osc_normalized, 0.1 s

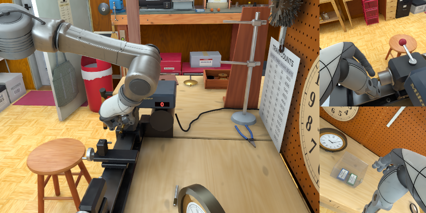R 483 68 1163, 0 0 -100, 100 0 0, 104, tips 9 -10 133, 25 112 135, 7 113 135, -11 113 131. L 503 652 920, 7 44 -89, 99 11 13, 0, tips 18 -40 122, 19 -62 123, 7 -49 68, -11 -47 60. Camera 739 -9 1328, -16 88 -45, 99 16 -3

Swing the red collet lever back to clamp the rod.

[0.000, 0.000, 0.000, 0.000, 0.000, 0.000, -1.00, 0.000, 0.000, 0.000, 0.000, 0.000, 0.000, 0.000, 0.000, 0.000, 0.000, 0.000, 0.000, -0.056, 0.001, 0.072, -0.019, -0.040, 0.013, 0.80, -0.001, 0.019, 0.000, -0.002, -0.018, 0.000, 0.000, 0.006, 0.019, 0.000, 0.006, 0.019]
